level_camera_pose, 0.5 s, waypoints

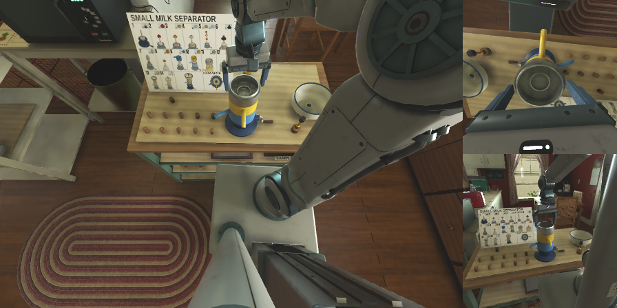R 44 425 413, 1 100 0, -99 1 -16, 110. Base. Head 3 69. Camera 678, 0 93 36, 100 0 0
R511606353501600500401501484110 B500500500 E500500

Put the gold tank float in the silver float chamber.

R513597359501600500402501480110
